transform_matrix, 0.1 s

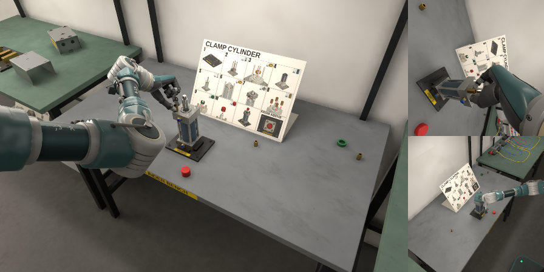R 663 -63 195, 14 -50 -85, 96 27 0, 8, tips 15 30 125, 15 61 125, 6 45 63, -11 43 56, -22 42 50. Base. Camera 56 -583 771, 61 42 -67, 52 -85 -6
matrix: -0.231 0.962 0.144 0.663 0.821 0.272 -0.502 -0.063 -0.522 0.002 -0.853 0.195; gripper: 0.008; thumb: 0.015 0.030 0.125; index: 0.015 0.061 0.125; middle: 0.006 0.045 0.063; ring: -0.011 0.043 0.056; little: -0.022 0.042 0.050
base: 0.000 0.000 0.000

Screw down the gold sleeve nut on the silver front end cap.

matrix: -0.578 0.736 0.354 0.663 0.629 0.677 -0.382 -0.065 -0.520 0.002 -0.854 0.194; gripper: 0.010; thumb: 0.015 0.029 0.125; index: 0.015 0.062 0.125; middle: 0.006 0.045 0.064; ring: -0.011 0.042 0.058; little: -0.022 0.041 0.052
